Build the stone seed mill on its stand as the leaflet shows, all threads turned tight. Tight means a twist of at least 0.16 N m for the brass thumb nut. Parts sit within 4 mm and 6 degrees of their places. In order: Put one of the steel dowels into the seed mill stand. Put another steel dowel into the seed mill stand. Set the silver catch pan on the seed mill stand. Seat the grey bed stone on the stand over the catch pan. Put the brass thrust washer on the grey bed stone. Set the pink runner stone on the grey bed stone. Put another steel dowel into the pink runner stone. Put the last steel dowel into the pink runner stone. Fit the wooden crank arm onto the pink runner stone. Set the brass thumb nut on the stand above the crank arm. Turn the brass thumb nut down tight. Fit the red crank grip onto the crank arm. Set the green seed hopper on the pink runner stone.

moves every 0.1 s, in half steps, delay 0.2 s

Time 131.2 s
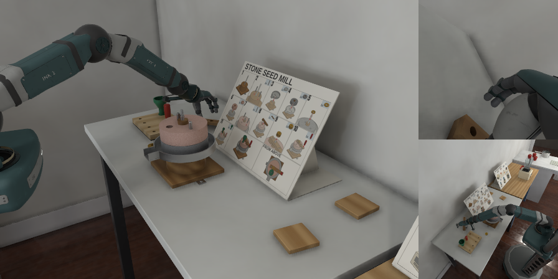C525 R492636603527595514545475585073t514502624i524591625m506591625e421549509

R505484515
R499468498t501508500i500494500m500494500
R508450480497504505500t501514500i500488500m500488500
R521446468494510513500i500488500m500488500
R535456453490516520500t500504500i500499500m500499500
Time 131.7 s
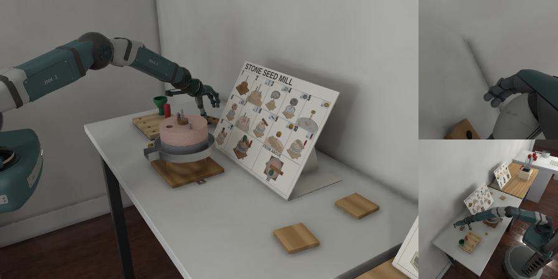C525 R494630605525596512546477585062t515508624i524585625m506586625e421549509

R544474443489520525500t500502500i500497500m500497500
R547490440489522525500
R545504445491520522500t500504500i500495500m500495500
R533516459492514515500t500501500i500499500m500499500
R519524475494508508500t500506500i500498500m500498500
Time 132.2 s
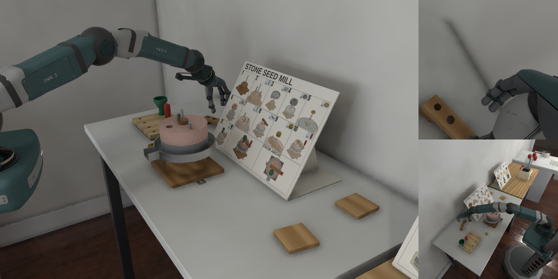C525 R504624591507600501564495577048t515515624i524578625m506578625e427549504

R508516487497504505500t499500500i500501500m500501500
Rt500499500
R502500499i500501500m500501500
hold
hold
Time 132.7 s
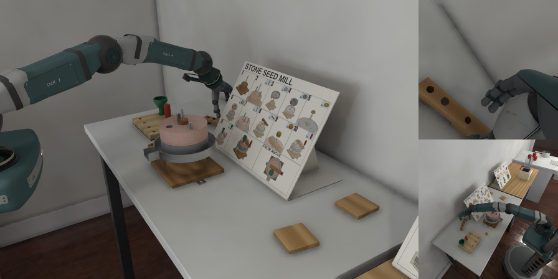C525 R506627587502600498567500574047t515516624i524578625m506578625e429553503

R499512504
R499526511
R500538513
R499544511t500506500i500494500m500494500
R500538506t500512500i500488500m500488500
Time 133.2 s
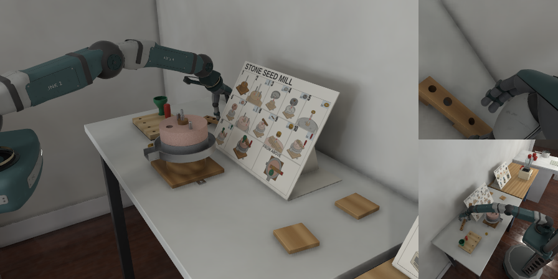C525 R506633589502600498567500574047t515516624i524578625m506578625e429559505

R501528502502502499500i500488500m500488500
R500514500t500511500i500492500m500489500
R499504498500500500500t500503500i500494500m500494500
Ri500498499m500498499
R500502500t501509497i499495498m500496497
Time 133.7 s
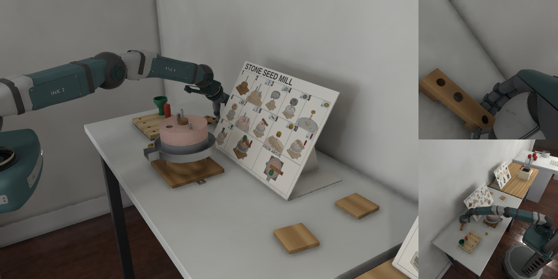C525 R506639590502600499567500574025t515526625i524566626m506566626e429564505

Rt501517495i499493498m500493497
Rt501518495i499493498m500493497
Rt501518495i499491498m499491497
hold
R500498500
